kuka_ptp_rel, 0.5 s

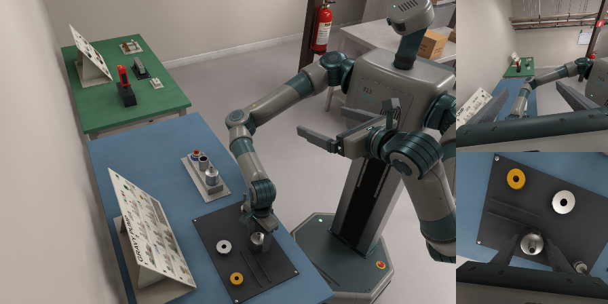R joints 69 20 -82 85 -110 89 69, 638 -65 36, 0 0 -100, -8 -100 0, 70. L joints 74 24 -24 95 -60 88 -20, 547 39 577, -24 -92 -31, -97 22 9, 128. Torso joints 799. Base. Camera 1185 405 1076, -50 -57 -65, -75 66 -1

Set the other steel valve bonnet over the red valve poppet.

R: PTP_REL {A1 0.48, A2 0.14, A3 0.23, A4 0.46, A5 0.48, A6 0.64, A7 0.23}
R: GRIP(45.4)
L: PTP_REL {A1 0.00, A2 0.00, A3 0.00, A4 0.05, A5 0.00, A6 -0.02, A7 0.03}
